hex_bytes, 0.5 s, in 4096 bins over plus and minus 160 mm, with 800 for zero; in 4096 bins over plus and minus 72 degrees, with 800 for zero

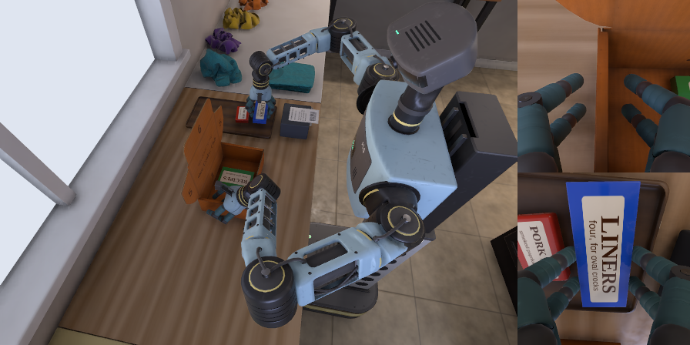R 1 800 864, -1 100 0, 99 1 -11, 48, tips 19 -32 130, 19 33 131, -19 33 131, -19 -32 131. L -140 802 428, -68 72 15, 22 0 98, 40, tips 18 28 131, 19 -28 131, -19 -28 131, -19 28 131. Base. Camera 846, -1 82 57, 100 1 0

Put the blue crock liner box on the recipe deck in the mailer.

7777EF7AC8038057AAB34800800800800800800800800800800800800800800800800800800A4B800800800800800800800800800800800800800800800
